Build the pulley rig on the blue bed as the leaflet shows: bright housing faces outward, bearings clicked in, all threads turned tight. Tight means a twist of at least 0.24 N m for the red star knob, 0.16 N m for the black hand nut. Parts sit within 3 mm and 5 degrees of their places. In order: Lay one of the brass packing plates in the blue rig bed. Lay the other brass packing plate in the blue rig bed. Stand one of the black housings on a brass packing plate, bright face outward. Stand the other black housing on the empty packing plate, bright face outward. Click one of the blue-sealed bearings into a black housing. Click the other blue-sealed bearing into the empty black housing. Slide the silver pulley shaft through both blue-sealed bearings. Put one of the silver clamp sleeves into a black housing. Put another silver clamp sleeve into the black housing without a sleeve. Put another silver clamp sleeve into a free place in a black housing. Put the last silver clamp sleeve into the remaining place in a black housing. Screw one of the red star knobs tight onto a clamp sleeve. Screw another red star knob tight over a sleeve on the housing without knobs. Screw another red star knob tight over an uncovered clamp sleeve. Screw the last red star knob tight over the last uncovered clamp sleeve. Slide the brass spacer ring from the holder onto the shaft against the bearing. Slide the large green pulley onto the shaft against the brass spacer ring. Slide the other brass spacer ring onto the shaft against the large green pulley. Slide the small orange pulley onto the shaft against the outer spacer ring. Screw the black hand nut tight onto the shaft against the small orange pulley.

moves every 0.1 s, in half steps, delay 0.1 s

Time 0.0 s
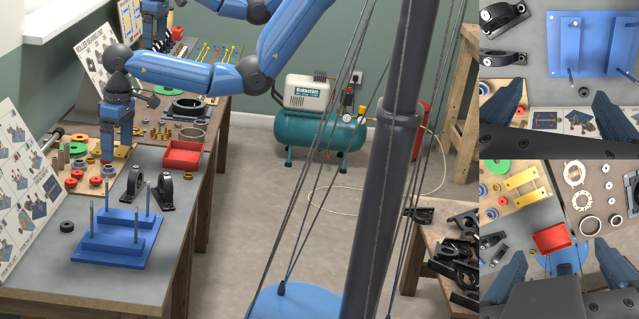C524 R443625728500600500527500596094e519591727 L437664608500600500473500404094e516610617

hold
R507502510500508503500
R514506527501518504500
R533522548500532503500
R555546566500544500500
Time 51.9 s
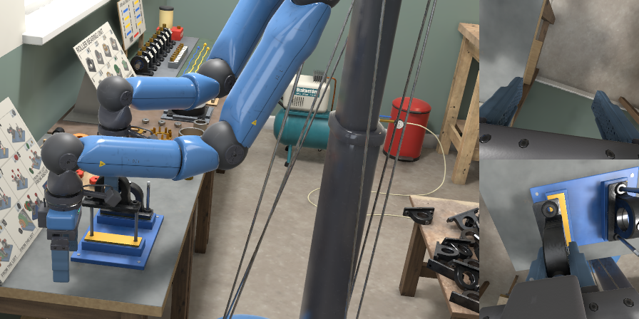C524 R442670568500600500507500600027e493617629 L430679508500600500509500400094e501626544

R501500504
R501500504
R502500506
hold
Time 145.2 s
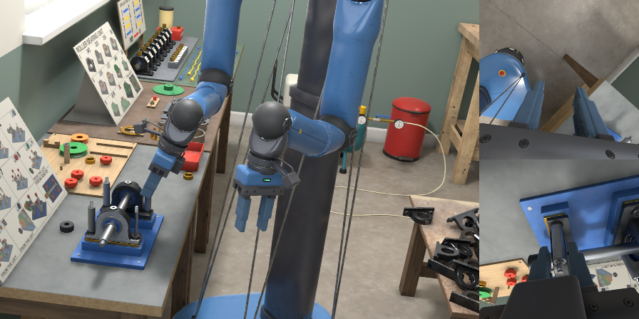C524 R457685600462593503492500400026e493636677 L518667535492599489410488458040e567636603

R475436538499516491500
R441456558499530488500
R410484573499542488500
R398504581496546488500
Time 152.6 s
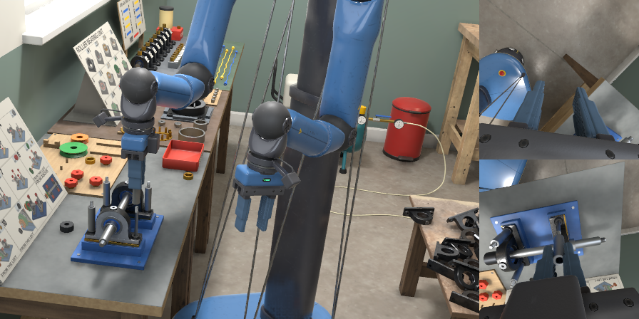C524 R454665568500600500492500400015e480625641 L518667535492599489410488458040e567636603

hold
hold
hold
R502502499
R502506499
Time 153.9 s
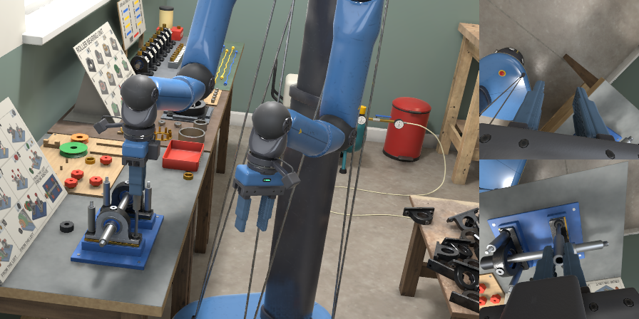C524 R455669568500600500492500400015e480625642 L518667535492599489410488458040e567636603

hold
hold
R500512500
R500528500
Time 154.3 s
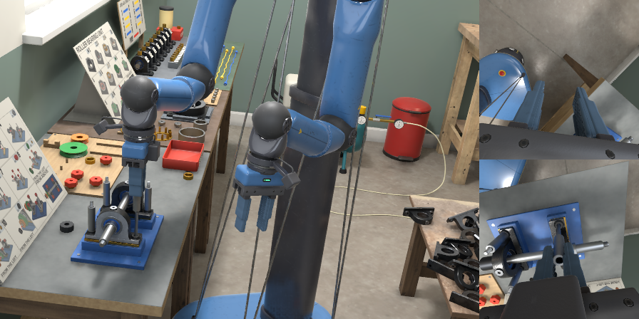C524 R455669568500600500492500400015e480625642 L518667535492599489410488458040e567636603

R500548500
R501560502
R501556502
R500544500
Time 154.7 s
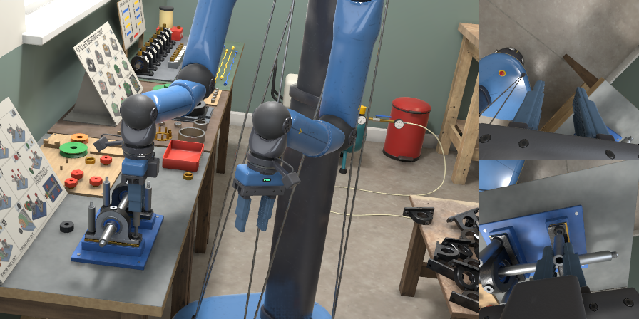C524 R455681568500600500492500400015e480626643 L518667535492599489410488458040e567636603

R500526500
R500512500500500500511
hold
R500500500
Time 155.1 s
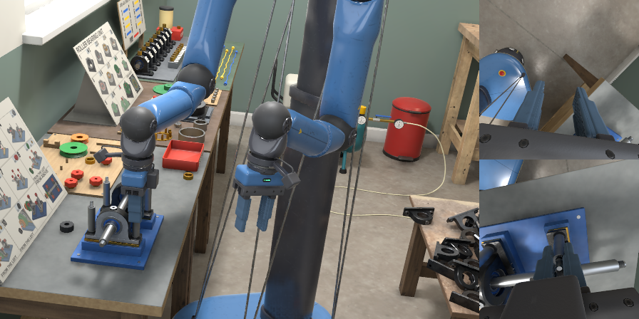C524 R455686568500600500492500400015e481626643 L518667535492599489410488458040e567636603

hold
hold
hold
hold
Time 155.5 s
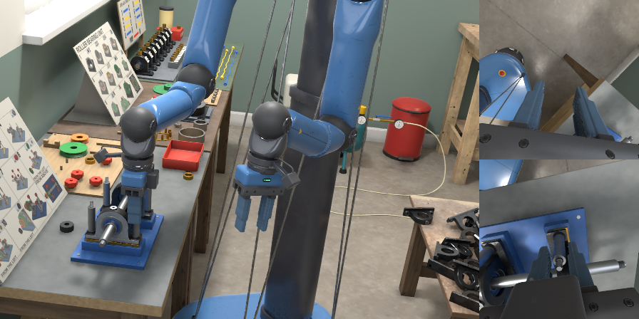C524 R455686568500600500492500400026e481626643 L518667535492599489410488458040e567636603

hold
hold
R500486500
R498466504
R485438516498504501500
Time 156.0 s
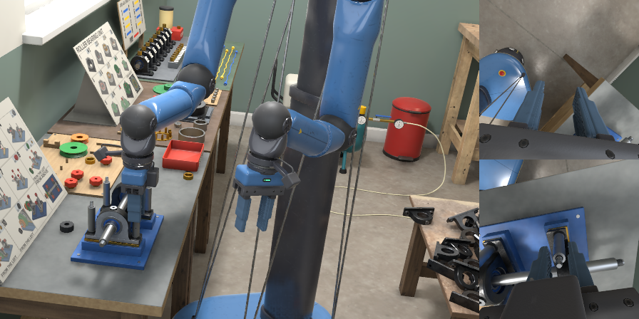C524 R455684568500600500492500400026e481626643 L518667535492599489410488458040e567636603

R469422535498508501500
R443442561500518500500
R422474587502528499500
R413496598502532499500
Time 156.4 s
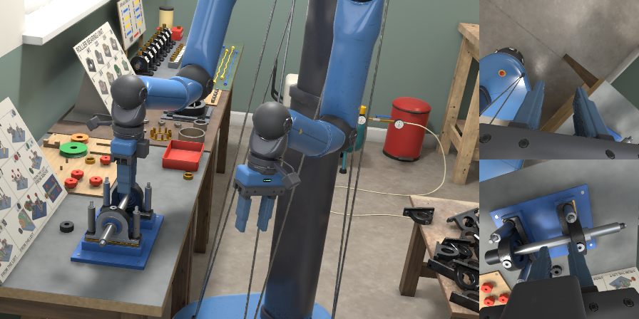C524 R445671578500600499481499402026e479628648 L518667535492599489410488458040e567636603

R414508602500532500523
R419516606501532502500
R423520608503534500500
R428522609503534500500
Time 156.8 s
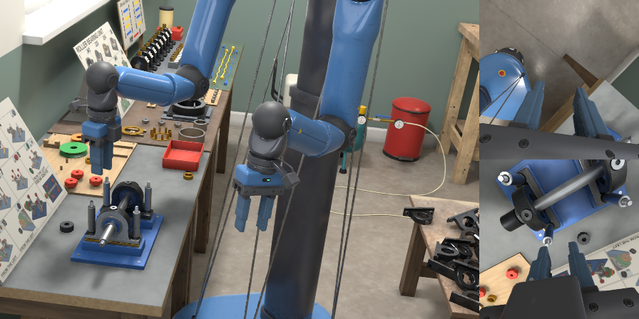C524 R427673601500600499458499409034e477631660 L518667535492599489410488458040e567636603

R432526611501534502500
R436530613500534500500
R440532615502534499500
R444534617503534500500
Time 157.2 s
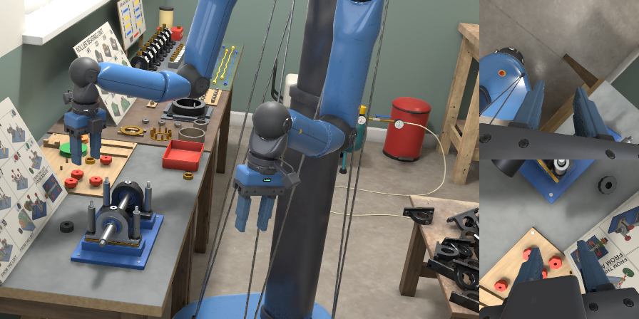C524 R413679625501600499436500423049e477633670 L518667535492599489410488458040e567636603

R450540615501534502500
R460552608501532502500
R468562595503528500500
R480560564503520500500
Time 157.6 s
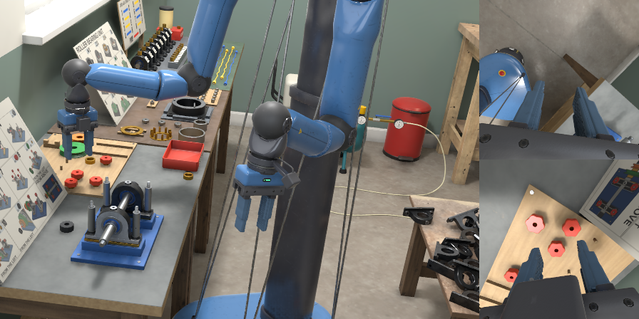C524 R403689650501600499419500441049e478634676 L518667535492599489410488458040e567636603

R491548531501510502500
R497528510501504502500
hold
hold
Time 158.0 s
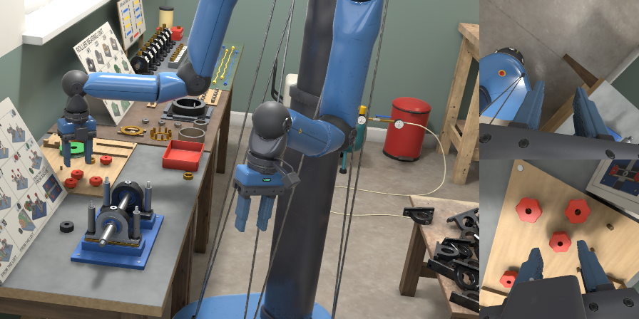C524 R401697656500600500415500447049e478634678 L518667535492599489410488458040e567636603

hold
R500510500
R498522501
R498534501
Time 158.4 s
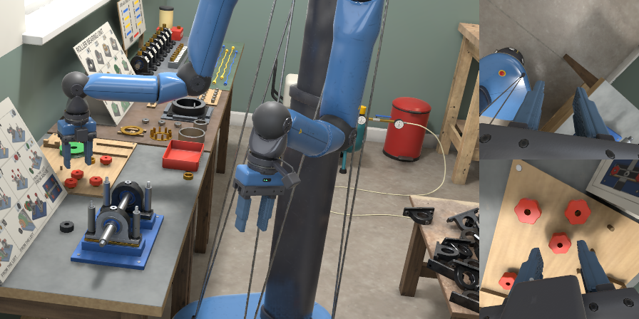C524 R401699656500600500415500447049e477634678 L518667535492599489410488458040e567636603

R500542500
R502534499
R500516500
R500506500
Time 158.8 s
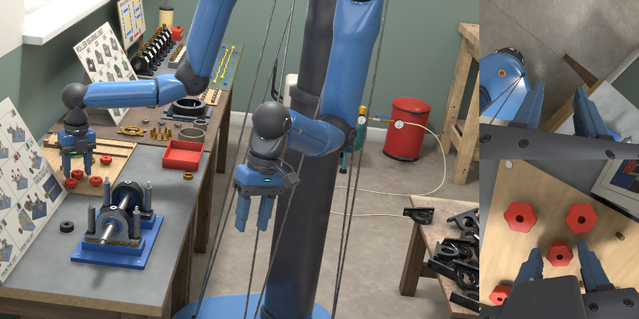C524 R401706656500600500415500447049e476634678 L518667535492599489410488458040e567636603

hold
hold
R500498500500500500460
R500498500500500500460
R500500500500500500460
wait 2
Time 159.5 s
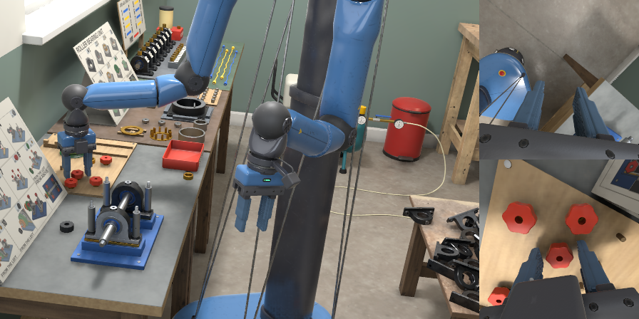C524 R401707656500600500415500447049e476634678 L518667535492599489410488458040e567636603

hold
hold
hold
R500498500498500501462
hold
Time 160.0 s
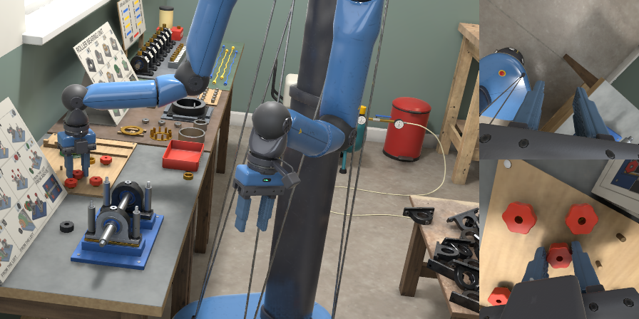C524 R400707656500600500415500447034e476634678 L518667535492599489410488458040e567636603

R501500502500500500500
hold
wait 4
R502482496500494500500
R508464487500482500500
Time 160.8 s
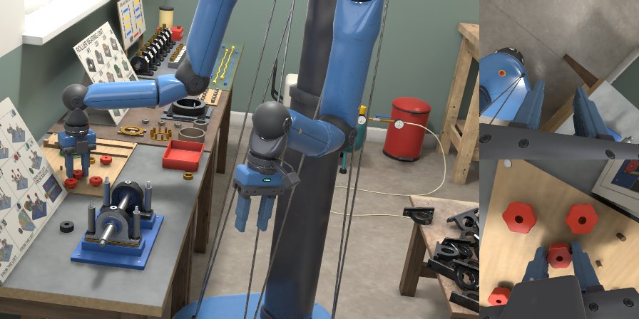C524 R401707656500600500415500447034e477634678 L518667535492599489410488458040e567636603

R523448461500456500500
R539438432500432500500
R551434413500420500500
R556436407500416497500
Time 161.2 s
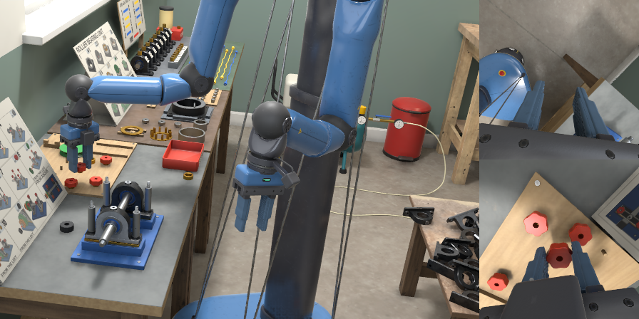C524 R405696648499600500436500423034e480635677 L518667535492599489410488458040e567636603

R557438404500416497500
R555440403499414498500
R557442402499414498500
R557444402499416498500
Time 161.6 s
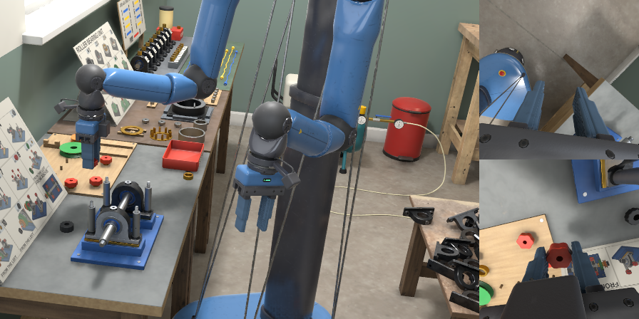C524 R418682627499600500496500400034e482634674 L518667535492599489410488458040e567636603

R554452401499418498500
R552464408499424498500
R535488440499448498500
R516510474499474498500
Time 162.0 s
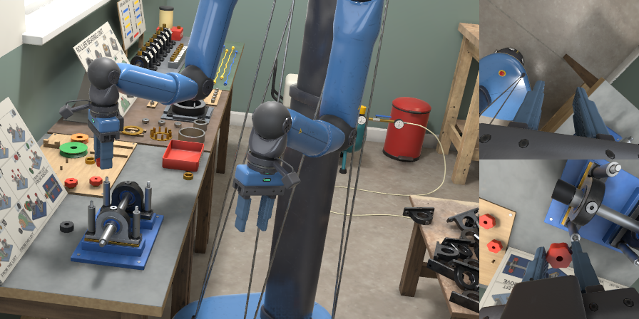C524 R430672605500600500554500416034e479633665 L518667535492599489410488458040e567636603

R504512492
R499504498
hold
hold
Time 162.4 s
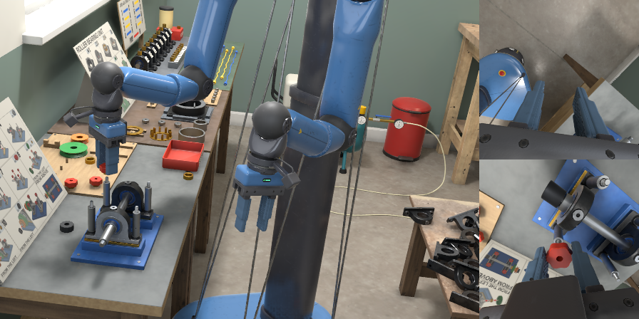C524 R432673602500600500564500423034e479632664 L518667535492599489410488458040e567636603

hold
R500504500501498502500
R501508502
R501510502
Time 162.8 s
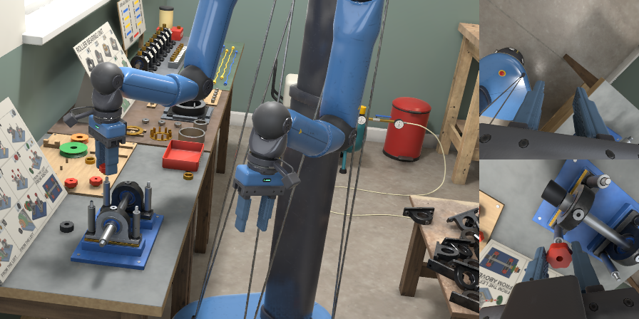C524 R431674602500600500564500423034e479633664 L518667535492599489410488458040e567636603

R501510502
R500510500
R500512500
R500510500
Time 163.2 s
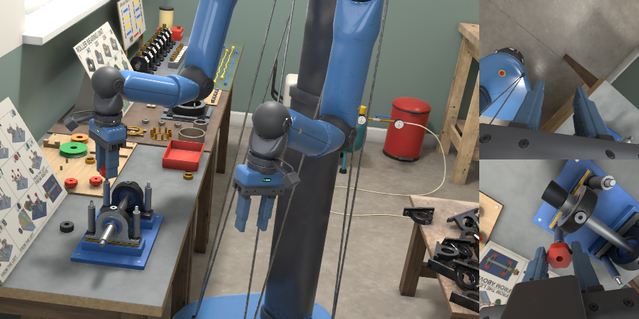C524 R432676602500600500564500424034e480633664 L518667535492599489410488458040e567636603

R500510500
R500506500
hold
hold
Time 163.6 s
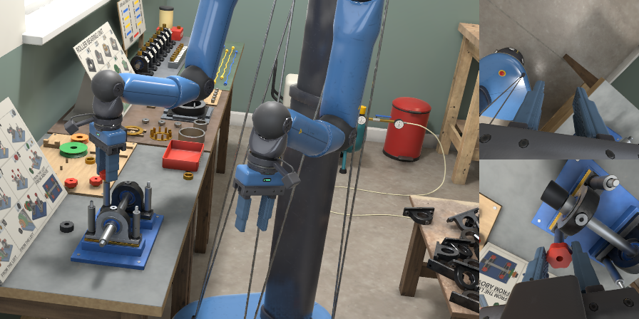C524 R432678602500600500564500423034e480633664 L518667535492599489410488458040e567636603

R500502500500548500505
R502502499498598501500
R502502499498614501500
R502502499500614500500
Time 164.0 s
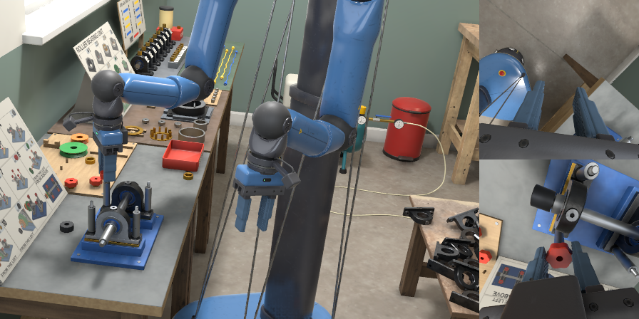C524 R432678602500600500533500406034e480633664 L518667535492599489410488458040e567636603

R502502499500614500500
R502502499500614500500
R502502499500614500500
R502502499498614501500
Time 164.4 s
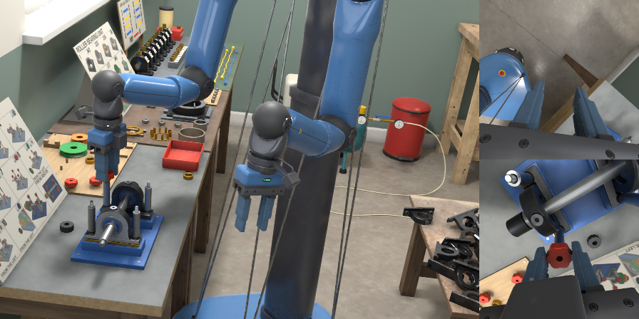C524 R432678602500600500450500413035e480633664 L518667535492599489410488458040e567636603

R502502499498614501500
R502502499500614500500
R502502499500616500500
R502502499498616501500
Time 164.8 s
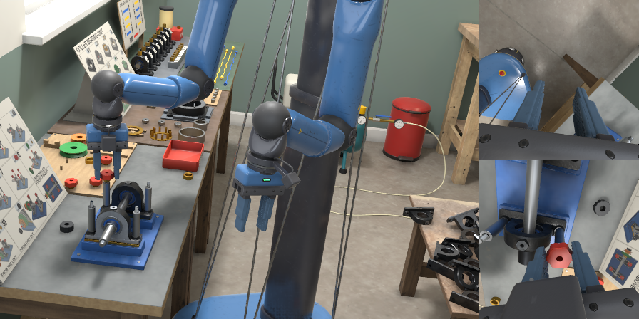C524 R432678602500600500402500482035e480633664 L518667535492599489410488458040e567636603

R502502499500614500500
R502502499500614500500
R502502499500614500500
R502502499500614500500
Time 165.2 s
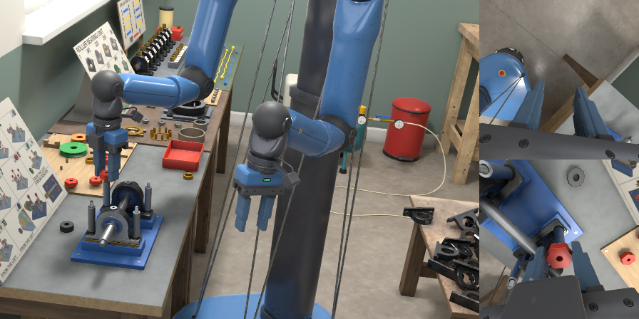C524 R431678602500600500423500564035e480633664 L518667535492599489410488458040e567636603

R500502500500614500500
R500502500500614500500
R502502499500616500500
R502502499500616500500
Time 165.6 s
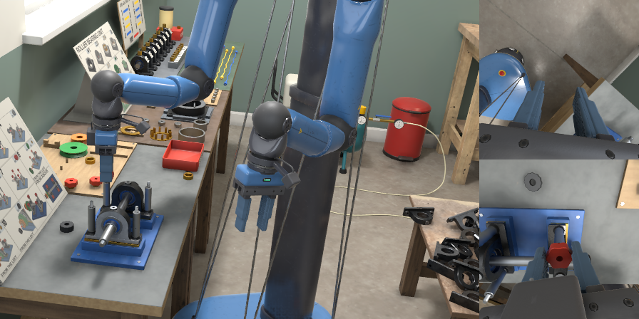C524 R431678602500600500498500600035e480633664 L518667535492599489410488458040e567636603

R502502499500614500500
R502502499500614500500
R502502499500614500500
R502502499500614500500
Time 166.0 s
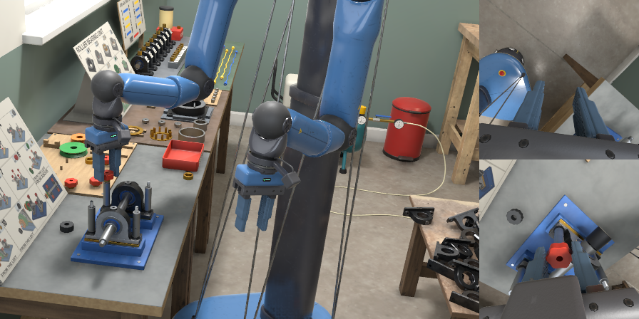C524 R431678602500600500575500566035e480633664 L518667535492599489410488458040e567636603

R502502499500614500500
R502502499500610500510
R502502499500580500500
R502502499500538500500
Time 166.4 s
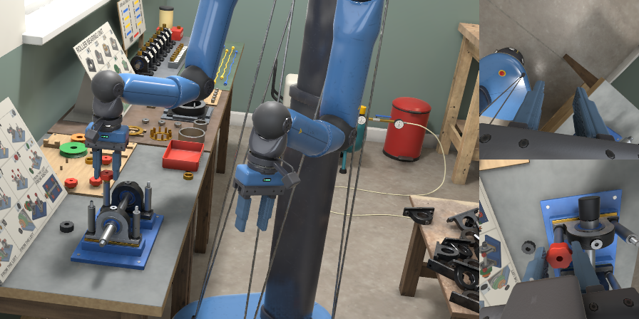C524 R432678602500600500599500487035e480633665 L518667535492599489410488458040e567636603

R500502500500474500500
R500502500500418500500
R500500500500392500500
R500498500500386500500
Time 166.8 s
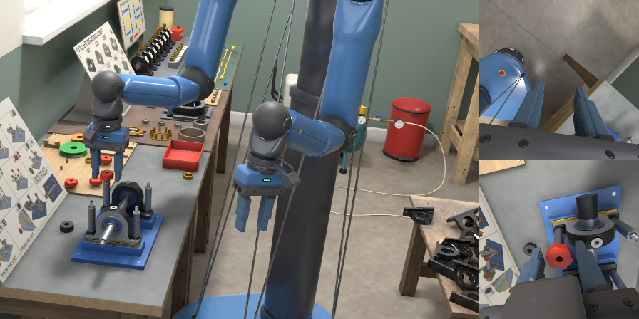C524 R432679602500600500600500501045e480633665 L518667535492599489410488458040e567636603

R500498500500386500500
R500500500500388500500
R500500500500388500500
R500500500500386500500
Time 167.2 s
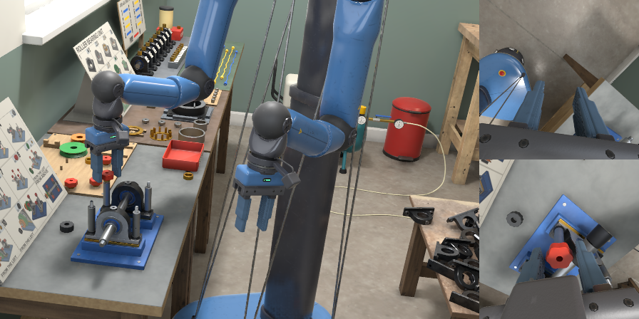C524 R432679602500600500564500577045e480633665 L518667535492599489410488458040e567636603

R500500500500386500500
R500500500500388500500
R502498499500388500500
R502498499500386500500
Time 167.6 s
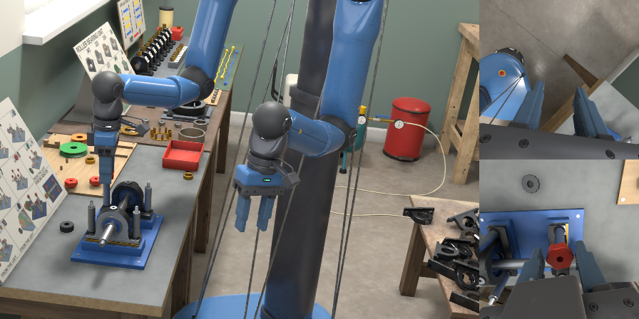C524 R431679602500600500483500599045e480633665 L518667535492599489410488458040e567636603

R500500500500386500500
R500500500501388502500
R500500500501388502500
R501500502500386500500
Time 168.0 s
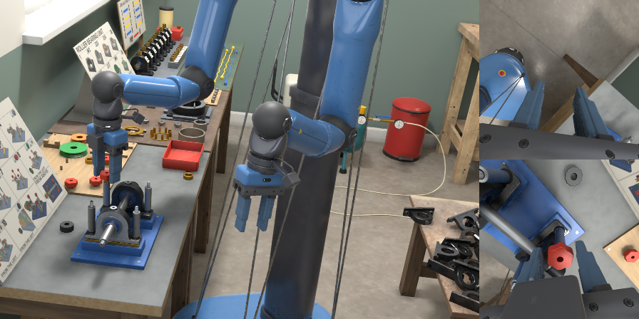C524 R432679602500600500414500551045e480633665 L518667535492599489410488458040e567636603

R501500502502386499500
R501498502500388500500
R500498500500388500500
R500500500500386500500
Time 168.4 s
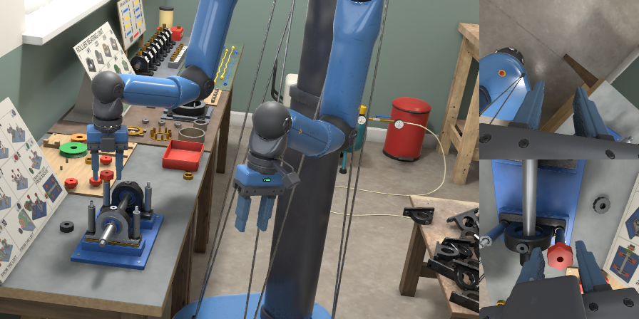C524 R432678602500600500406500467045e480633665 L518667535492599489410488458040e567636603

R500500500500386500500
R500500500500388500500
R500500500500388500500
R500500500500386500500
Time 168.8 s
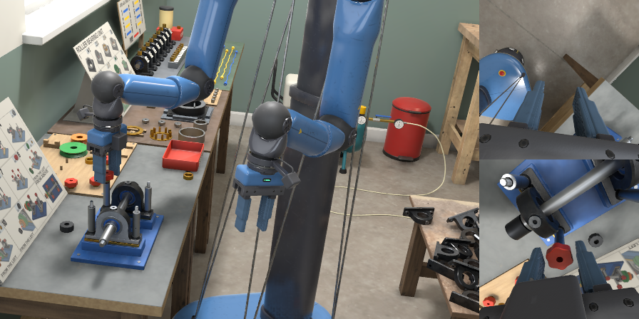C524 R432679602500600500464500407045e480633664 L518667535492599489410488458040e567636603

R500500500500386500500
R500498500500392500486
R500498500500422500500
R500500500500456500500
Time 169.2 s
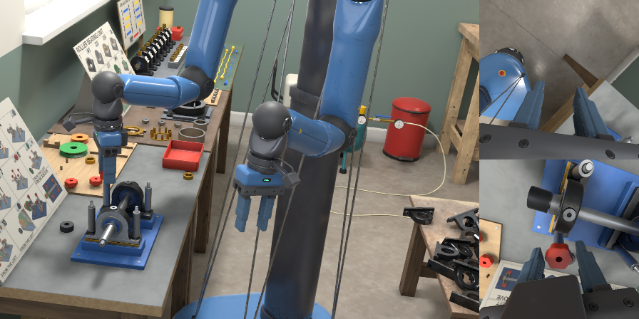C524 R432679602500600500547500412045e480633664 L518667535492599489410488458040e567636603

R501500502500480500500
hold
hold
R502500499500500500495
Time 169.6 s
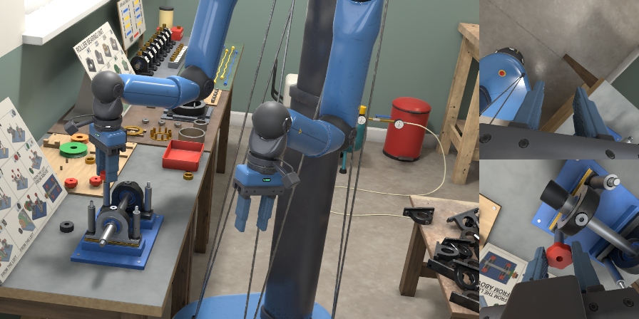C524 R432678602500600500564501423035e480633664 L518667535492599489410488458040e567636603

hold
hold
R502500499500548500500
R502500499498596501500
R502500499498612501500
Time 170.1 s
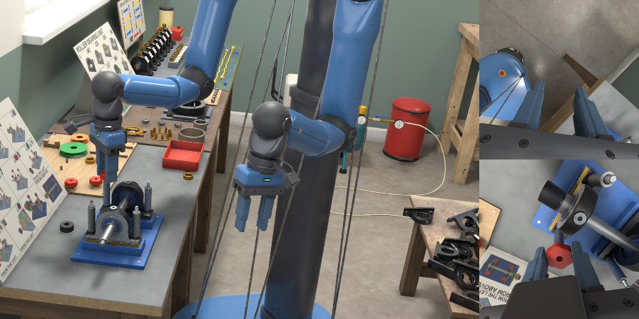C524 R432679602500600501552501415035e480633664 L518667535492599489410488458040e567636603

R502500499500614500500
R502500499500614500500
R502500499498614501500
R502500499498614501500
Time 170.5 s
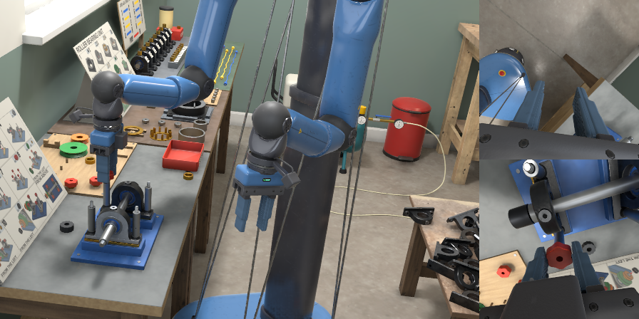C524 R432679602500600500470500405035e480633664 L518667535492599489410488458040e567636603

R502500499500616500500
R502500499498616501500
R502500499498614501500
R502500499500614500500
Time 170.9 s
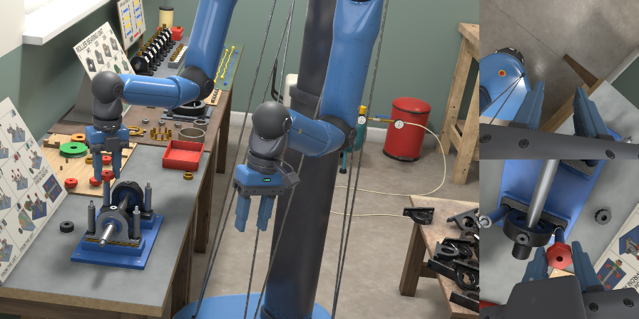C524 R432679602500600500408500462035e480633664 L518667535492599489410488458040e567636603

R502500499500614500500
R502500499498614501500
R502500499500614500500
R502500499500614500500
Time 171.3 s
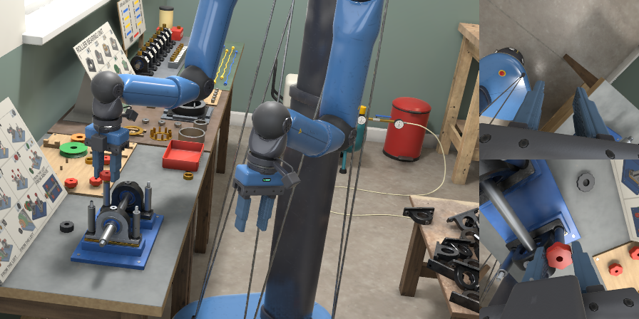C524 R432679602500600500411500545035e480633664 L518667535492599489410488458040e567636603

R502500499500616500500
R502500499500616500500
R502500499500614500500
R502500499500614500500
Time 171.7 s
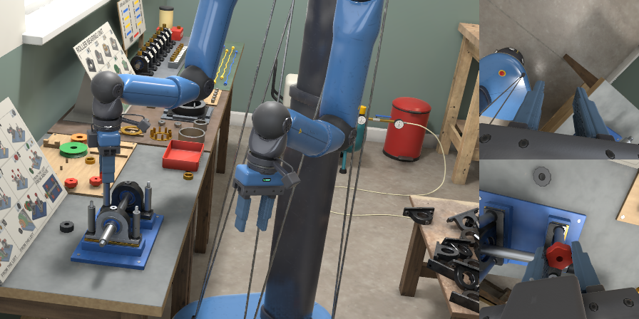C524 R432679602500600500477500597035e480633664 L518667535492599489410488458040e567636603

R502500499500614500500
R502500499500614500500
R502500499500614500500
R502500499500614500500
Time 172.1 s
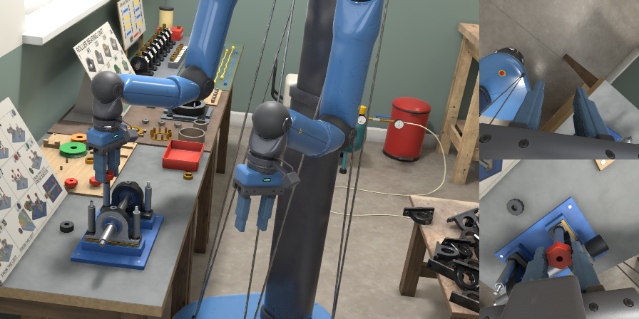C524 R432679602500600500559500581035e480633665 L518667535492599489410488458040e567636603

R502500499500614500500
R502500499500616500500
R502500499500610500510
R502500499500580500509
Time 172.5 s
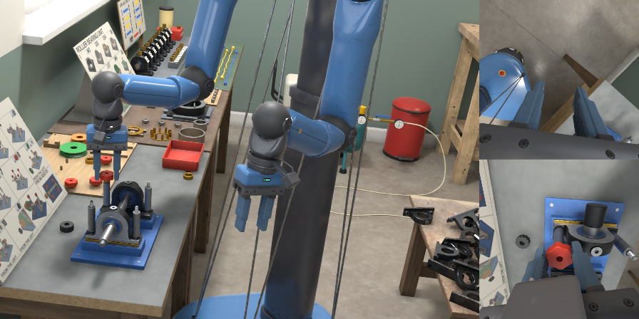C524 R432679602500600500600500507035e480633665 L518667535492599489410488458040e567636603

R502500499500538500500
R502500499500474500500
R500500500500416500500
R500500500500392500500
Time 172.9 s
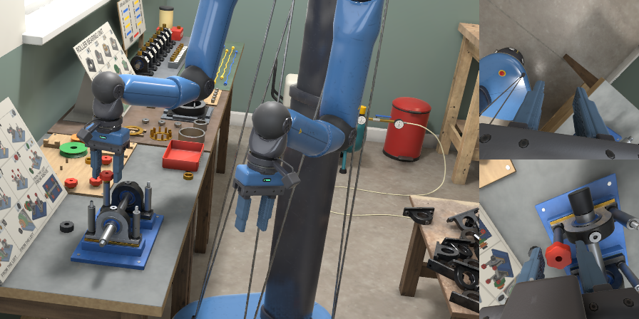C524 R432679602500600500598500481045e480633665 L518667535492599489410488458040e567636603

R501498502500388500500
R501498502500386500500
R498500501500386500500
R500500500500388500500
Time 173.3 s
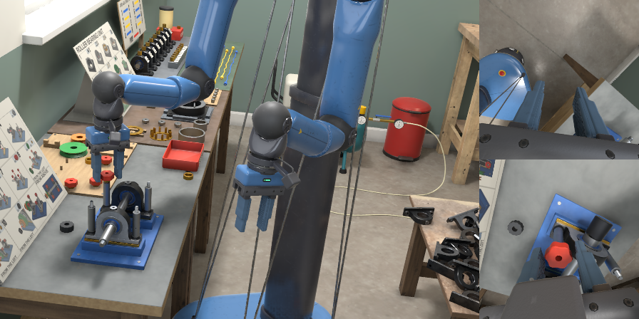C524 R432679602500600500579500561044e480633665 L518667535492599489410488458040e567636603

R500498500500388500500
R500500500500386500500
R500500500500386500500
R500500500500388500500
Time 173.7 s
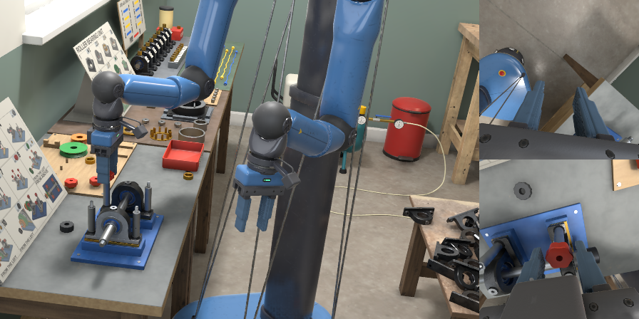C524 R432679602500600500504500600044e480633665 L518667535492599489410488458040e567636603

R500498500501388502500
R500498500501386502500
R500500500500386500500
R500500500500388500500
